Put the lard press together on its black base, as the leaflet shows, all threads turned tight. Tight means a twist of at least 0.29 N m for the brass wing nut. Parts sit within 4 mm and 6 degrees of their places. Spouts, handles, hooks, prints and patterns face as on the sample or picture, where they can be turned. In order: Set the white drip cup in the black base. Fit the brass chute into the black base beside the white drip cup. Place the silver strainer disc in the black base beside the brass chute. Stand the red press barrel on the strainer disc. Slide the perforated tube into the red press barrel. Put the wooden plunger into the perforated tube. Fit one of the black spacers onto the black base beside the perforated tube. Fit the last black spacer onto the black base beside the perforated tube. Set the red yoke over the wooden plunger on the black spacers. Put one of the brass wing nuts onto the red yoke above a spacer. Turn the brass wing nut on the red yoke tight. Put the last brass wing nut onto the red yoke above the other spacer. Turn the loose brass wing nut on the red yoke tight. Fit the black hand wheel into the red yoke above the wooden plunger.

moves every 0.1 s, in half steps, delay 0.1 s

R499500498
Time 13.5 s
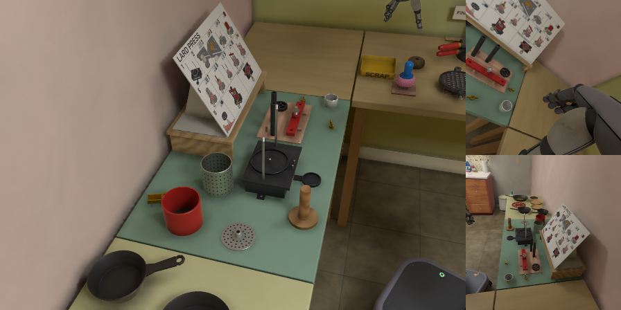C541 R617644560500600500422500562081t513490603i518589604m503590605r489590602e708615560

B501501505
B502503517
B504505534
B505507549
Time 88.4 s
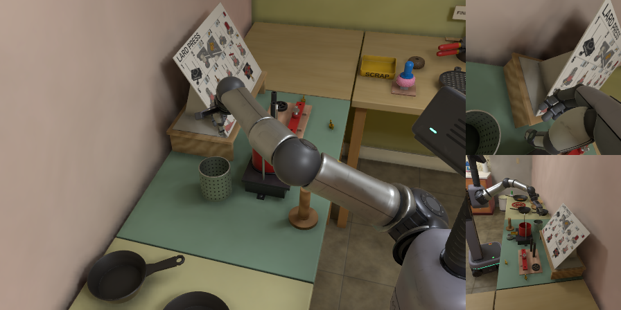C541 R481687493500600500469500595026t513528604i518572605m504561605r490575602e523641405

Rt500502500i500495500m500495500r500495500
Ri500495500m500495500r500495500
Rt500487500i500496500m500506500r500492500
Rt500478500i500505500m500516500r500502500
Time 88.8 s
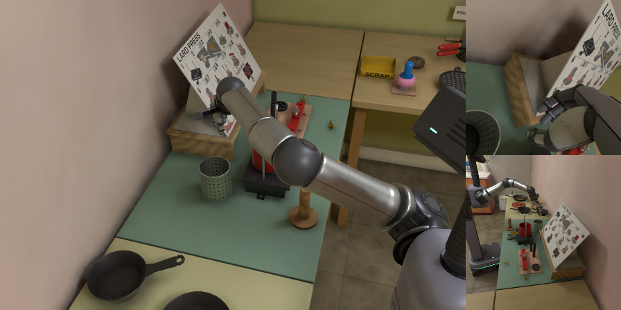C541 R481687493500600500469500595022t513527605i518566605m504557605r490569602e523641405

Rt500471500i500514500m500522500r500512500
Rt500473499i500521499m500524499r500519501
Rt500473495i500522496m500527496r500520497
Rt500477492i500526488m500527490r500523491
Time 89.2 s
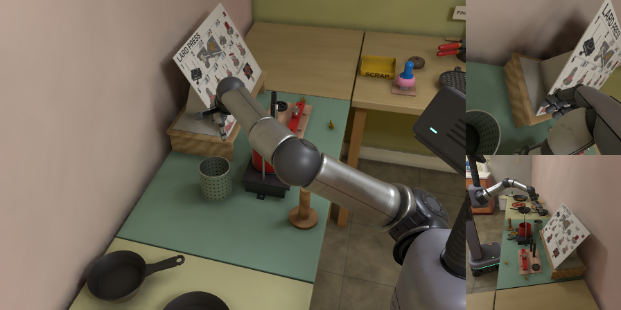C541 R481687493500600500469500595081t513493604i518586605m503586605r490586603e523641405

Rt498478488i500523486m500522488r500525485
Rt499483488
Rt500490491i500508493m500507494
Ri500503497m500504497
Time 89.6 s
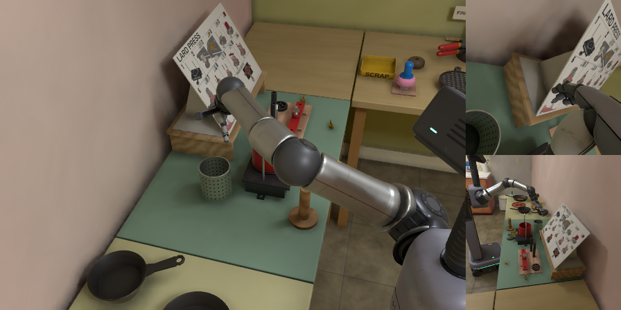C541 R481687493500600500469500595081t512470591i518609591m503608593r490610589e523641405

R500500496t501502502i500494505m500495505r500494505
R493516485500496500500t500511509i500489509m500489509r500488509
R485538472500492500500i500491507m500491506r500491507
R474562459500488500500t500505503i500499500m500499499
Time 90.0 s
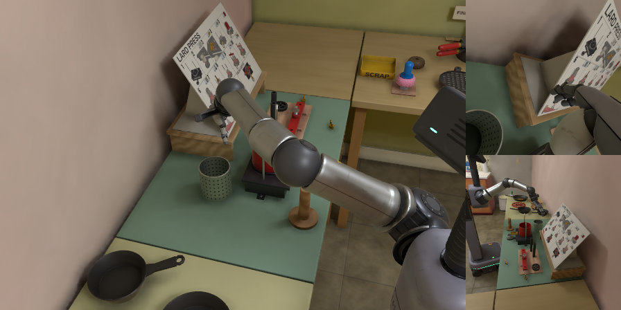C541 R480689491500600500467500595081t512477597i518601597m503601599r490601595e523642403

R470578453500486500500t500497497i500497502m500497501r500498502
R476578463t500498499
R487566475500494500500t500500501m500497503
R495540489t500502501r500499500
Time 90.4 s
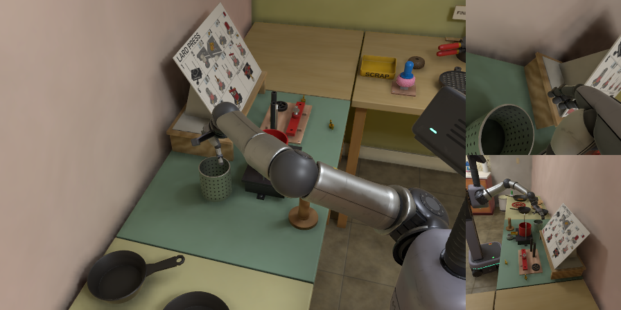C541 R475703485500600500462500592081t513477596i518598599m503598600r490599597e521645399

Rt500503501
Rt500504502i500498501m500499501
Rt500509504i500494503m500496501
Rt500499500i500500499m500500499
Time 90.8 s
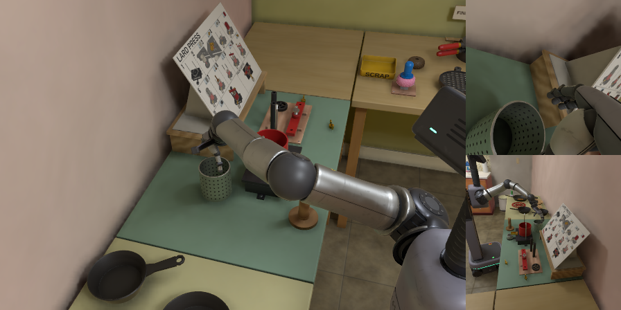C541 R475705484500600500461500592081t513482599i517596600m503597601r490599597e521646399

Rt500499500i500502499
Rm500502499
Rm500501500
R502496499
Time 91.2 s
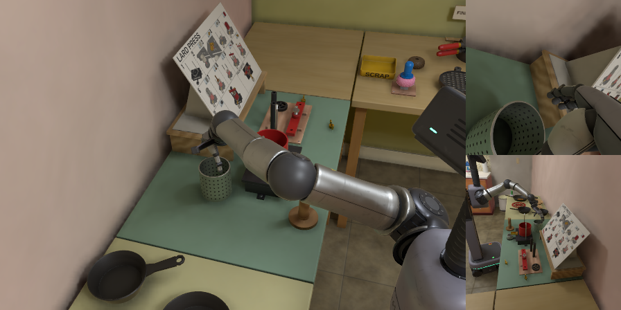C541 R475705484500600500461500592081t513481599i518598599m503598600r490599597e521646399

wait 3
R501518497
R501540497501498502500e492518498
R501554497e489524502
R501552497e490522504
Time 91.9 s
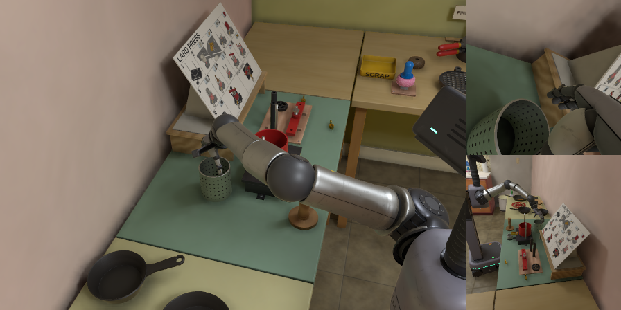C541 R475711484500600500460500592081t513481599i518598599m503598600r490599597e520648400

R502534496e495512503
Re497506502
hold
hold
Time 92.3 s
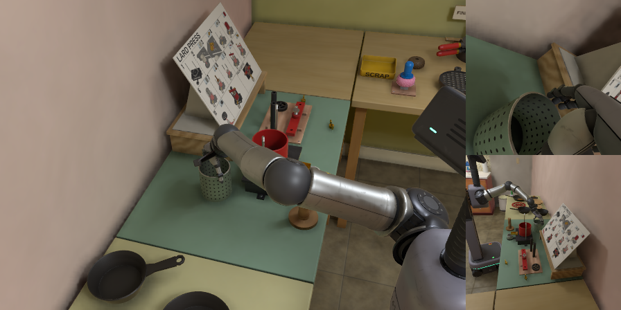C541 R475715484500600500460500592081t513481599i518598599m503598600r490599597e519650400

hold
Rt500506502i500494503m500495503r500496503
hold
Ri500495503m500495503r500495503
Rt500501501i500496503m500495503r500494503
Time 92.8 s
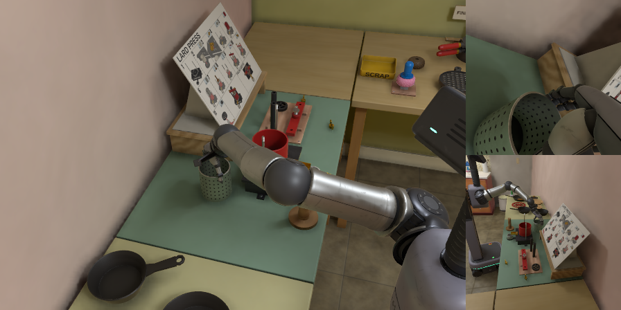C541 R475715484500600500460500592081t513486601i518592602m503594603r490595600e519650400

Ri500496502m500495502r500494502
R502498499t500500501i500499500m500495501r500495501
Rt500504502m500495501r500496501
Rt500502501m500494500r500494500
Rt500507502i500497502m500497501r500496500
